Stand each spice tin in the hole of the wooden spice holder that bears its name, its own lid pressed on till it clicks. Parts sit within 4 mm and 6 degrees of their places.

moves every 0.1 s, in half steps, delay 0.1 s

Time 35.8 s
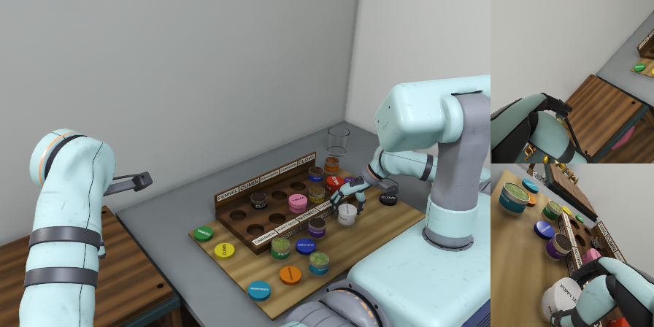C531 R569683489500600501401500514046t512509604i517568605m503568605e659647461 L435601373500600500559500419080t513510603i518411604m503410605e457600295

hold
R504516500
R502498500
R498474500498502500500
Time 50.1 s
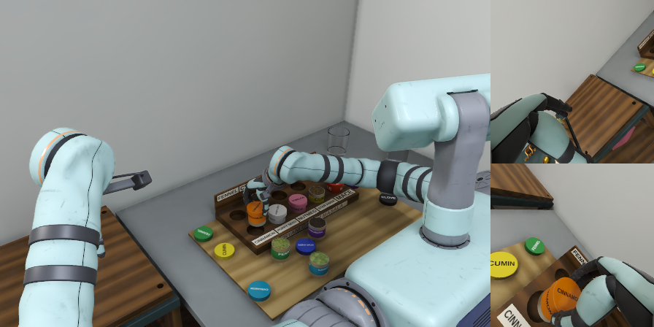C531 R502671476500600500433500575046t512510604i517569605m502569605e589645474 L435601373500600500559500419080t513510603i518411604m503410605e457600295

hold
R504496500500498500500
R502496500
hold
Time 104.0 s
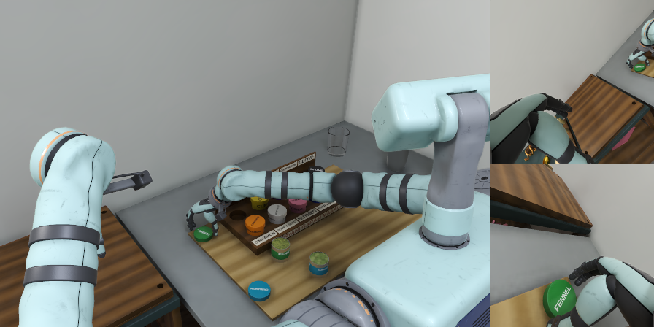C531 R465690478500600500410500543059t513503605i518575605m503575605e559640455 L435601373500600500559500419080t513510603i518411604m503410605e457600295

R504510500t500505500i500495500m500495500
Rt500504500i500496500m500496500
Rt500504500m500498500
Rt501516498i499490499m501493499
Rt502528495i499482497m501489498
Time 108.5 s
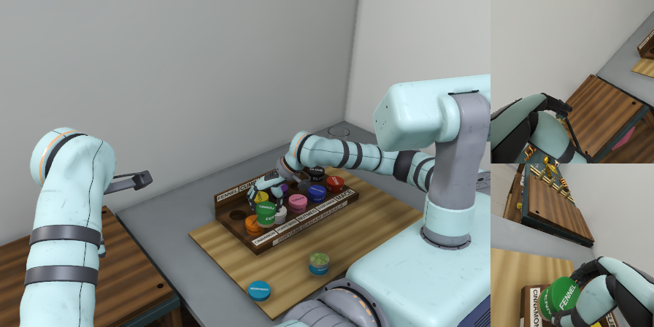C531 R505661473500600500401500512046t512510605i518569605m503568605e597637479 L435601373500600500559500419080t513510603i518411604m503410605e457600295

R440510580502472502500e431496481
R449536571502474502500
R460554555502478500500
R476554532502482500500
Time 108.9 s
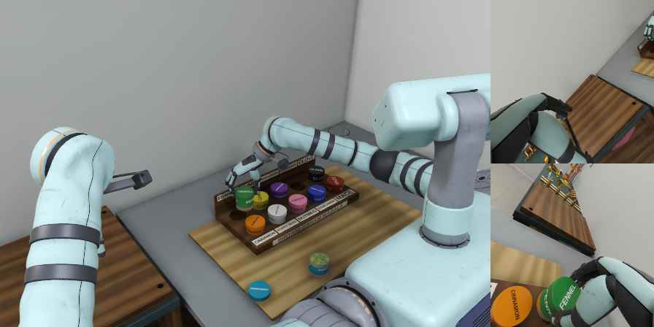C531 R492666489500600499400500491046t512510605i518569605m503568605e582637474 L435601374500600500559500419080t513510603i518411604m503410605e457600295

R491544513502488500500
R500526504
R504508500502498502500
hold
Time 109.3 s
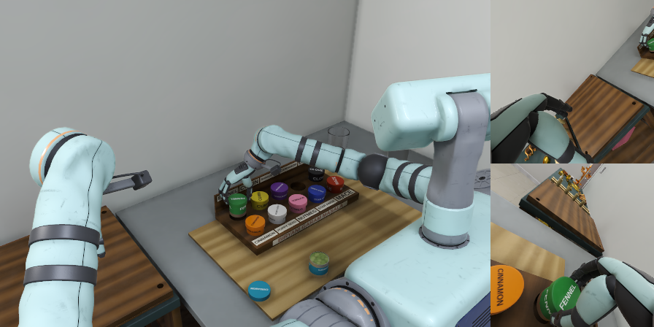C531 R489674493500600499401500484046t512510605i518569605m503568605e579638472 L435601373500600500559500419080t513510603i518411604m503410605e457600295

hold
R502504500502502498500
R502512500
R504514500
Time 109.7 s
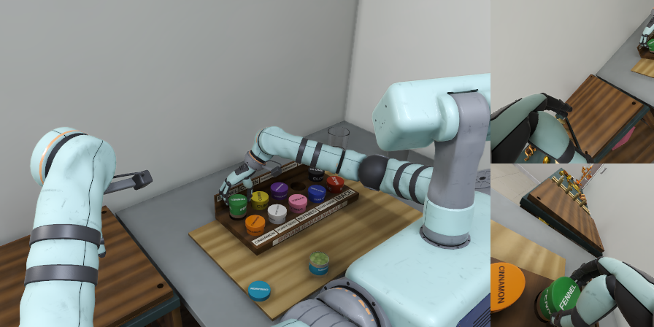C531 R489675493500600500401500484046t512510605i518569605m503568605e579639471 L435601373500600500559500419080t513510603i518411604m503410605e457600295

R504514500
R504508500
hold
hold
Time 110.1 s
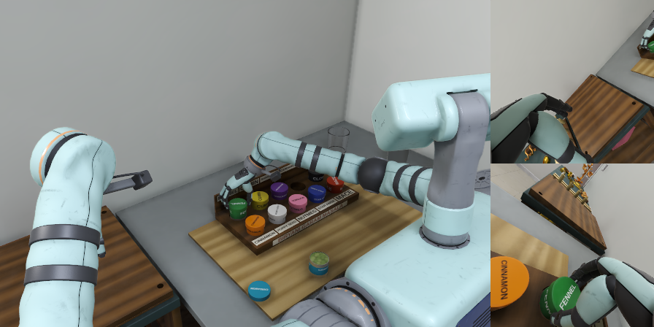C531 R489678493500600501401501484046t512510605i518569605m503568605e579640471 L435601373500600500559500419080t513510603i518411604m503410605e457600295

hold
R502506498
R502516498t502527494i500482497m501491498
R504512498t500509499i500494499m500497499
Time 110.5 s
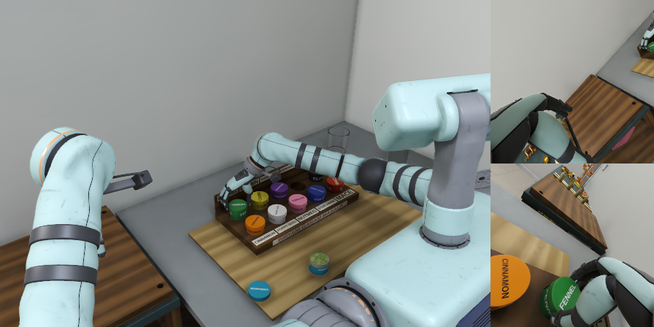C531 R489680493500600501401501484046t512510605i518569605m503568605e579641471 L435601373500600500559500419080t513510603i518411604m503410605e457600295

R504504500t500499500i500501500m500501500
R504498500t500499500i499501500m500501500
Rt500499500i499502500m500502500
R504496500t500499500i500502500m500502500
R504492498t500494500i500505500m500506500
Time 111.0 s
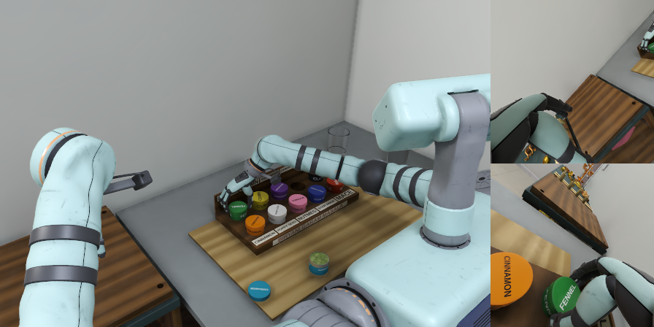C531 R489681493500600501401500484051t512507604i518571605m503570605e579641470 L435601373500600500559500419080t513510603i518411604m503410605e457600295

R505478490500498500500t500492500i500508500m500508500
R508464476t500495500i500506500m501505500
R514458447500498500500i500501500
R518462417498496500500t500501500
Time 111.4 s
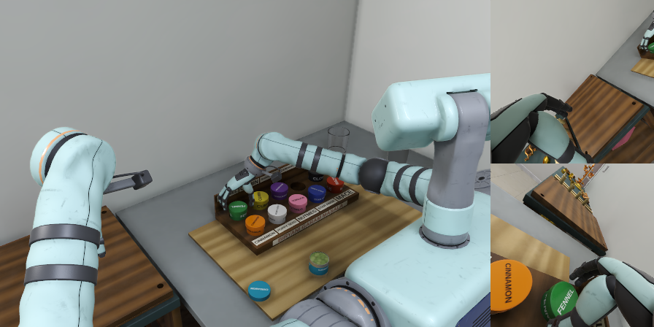C531 R490677491500600501401501483064t512501605i518578605m503577605e580641471 L435601374500600500559500419080t513510603i518411604m503410605e457600295

R523476401
R523492395500496500500
R523498393
R523498393498496500500
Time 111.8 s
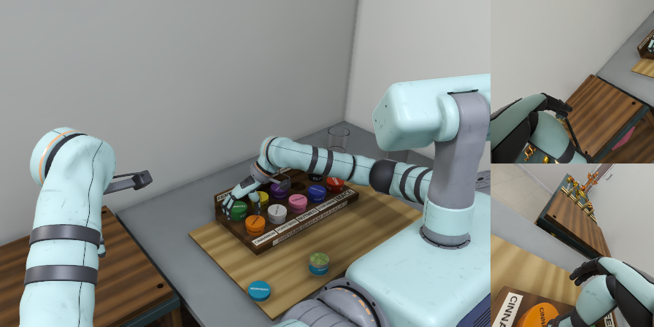C531 R494672468500600502402501480063t512501604i518577605m504577605e588645473 L435601373500600500559500419080t513510603i518411604m503410605e457600295

R523498393
R523502393498496500500
R523512393498494500500
R521524399
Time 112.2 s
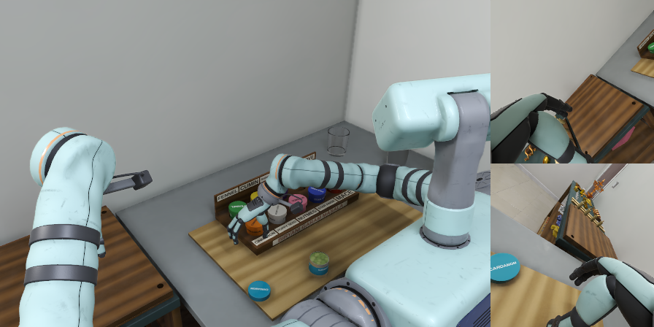C531 R499673444500600501402500478063t512501604i518577605m504577605e589648472 L435601373500600500559500419080t513510603i518411604m503410605e457600295

R518540411498496500500
R517552429e496548470
R513550455
R507540478500498500500
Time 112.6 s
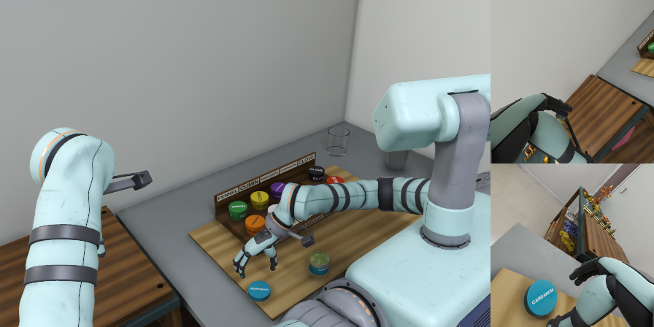C531 R502683427500600501403500476063t512501604i518577605m504577605e588657466 L435601373500600500559500419080t513510603i518411604m503410605e457600295

R505522492
hold
hold
hold
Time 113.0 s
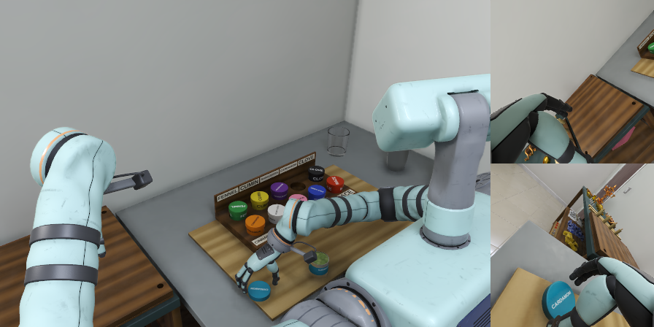C531 R503687425500600501403500475063t512501604i518577605m504577605e588659465 L435601373500600500559500419080t513510603i518411604m503410605e457600295

hold
R502510502t500503500i500496500m500497500
R502520504498500502500t500505500i500494500m500495500
R502518502i500494500m500495500
R504512500t500505500i500495500m500495500
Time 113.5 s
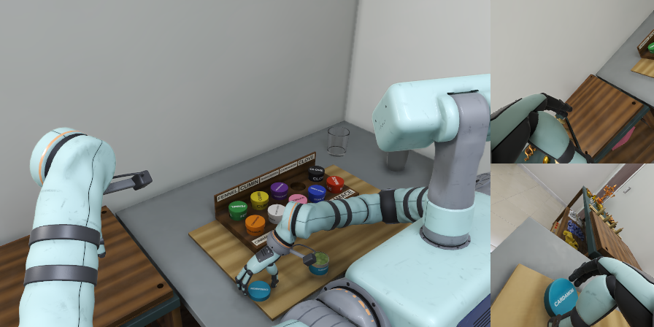C531 R503691425500600500403500475056t512504605i518573605m504574605e589660465 L435601373500600500559500419080t513510603i518411604m503410605e457600295

Rt500505500m500496500
Rt501512500i500492500
Rt502523497i500485498m500494499
Rt502527496i500482498m500493499
R502496498t502528494i499481497m500493498
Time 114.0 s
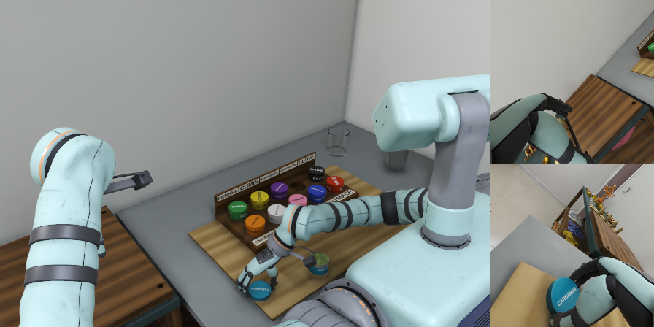C531 R503692425500600500403500475049t512508605i518570605m504569605e590661464 L435601373500600500559500419080t513510603i518411604m503410605e457600295

R504480500500498500500t503533492i499478496m500491498
R512462503500494500500
R531444512500492500500t503534491i499474495m500487498
R553436522500490500500
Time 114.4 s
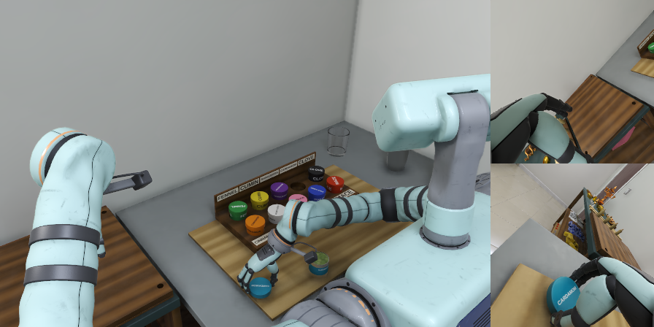C531 R504686426500600500404500472047t512510605i518569605m503569605e591657468 L435601373500600500559500419080t513510603i518411604m503410605e457600295

R570444529500488500500
R584460534500488500500e574476531
R590476536500488500500e589484522
R590486538500488498500e595482517
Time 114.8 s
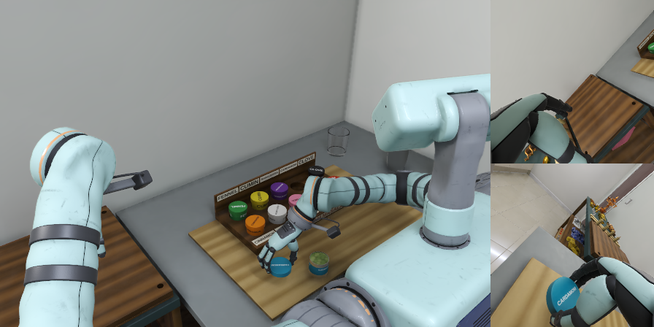C531 R520676433499600500407499464047t512509605i517569605m503568605e607651475 L435601373500600500559500419080t513510603i518411604m503410605e457600295

R588494538498488498500
R580500534498490498500
R560506524500492498500
R541508517
